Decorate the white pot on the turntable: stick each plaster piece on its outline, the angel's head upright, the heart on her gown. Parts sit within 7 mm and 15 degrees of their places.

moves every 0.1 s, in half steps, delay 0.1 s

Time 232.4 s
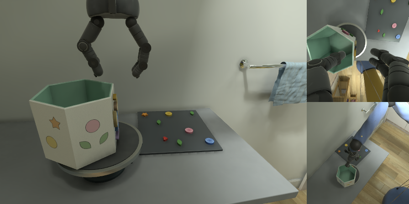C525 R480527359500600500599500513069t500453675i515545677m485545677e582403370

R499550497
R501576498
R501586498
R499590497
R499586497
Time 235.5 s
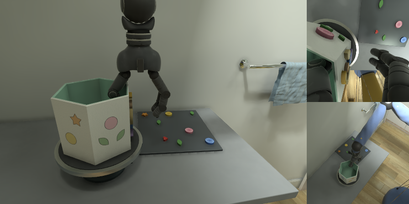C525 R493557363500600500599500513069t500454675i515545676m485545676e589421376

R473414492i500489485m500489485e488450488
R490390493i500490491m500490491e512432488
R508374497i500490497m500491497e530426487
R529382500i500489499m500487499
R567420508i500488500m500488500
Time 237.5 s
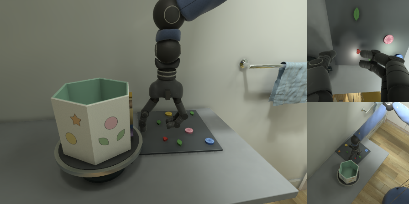C525 R514586386501600499600499504067t500424679i515515658m485514658e604438380

R497506497
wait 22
R501498498
hold
R502500496
R500502496
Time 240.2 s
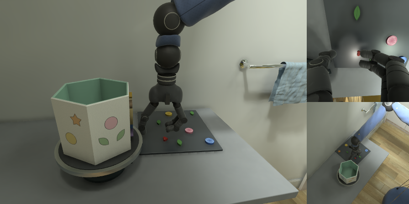C525 R514588386500600500600500504067t500425679i515515658m485514658e603440380

R500502496
R500502496
hold
R500500496
R500500496
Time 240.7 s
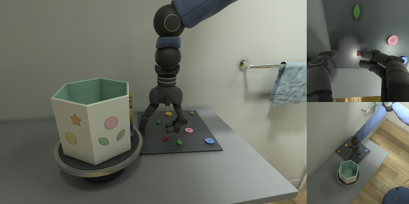C525 R514590386500600500600500504067t500425679i515515658m485514658e603441380

R500502496
R500502496
R500502496502502501500
R502502496
hold
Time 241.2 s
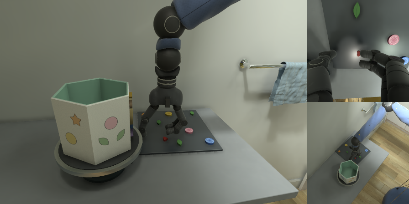C525 R514591385500600500600500504067t500425679i515515658m485514658e603441380

R500500496
R500502496
R500502496
R499500497
R499500497
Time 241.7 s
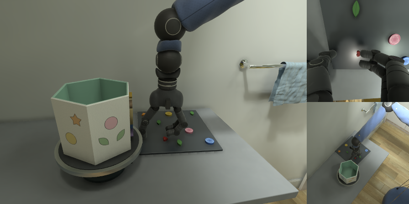C525 R514592385500600501600500503067t500425679i515515658m485514658e603442380

R502502496
R502502496
R500500496
R499500497499500502500
R499502497
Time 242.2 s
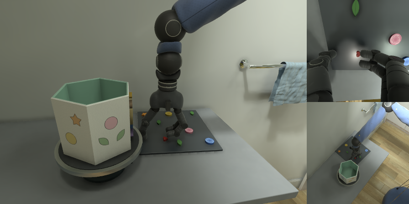C525 R514593385500600501600500503067t500425679i515515658m485514658e603443380

hold
R500500496
R500502496
hold
R502504496
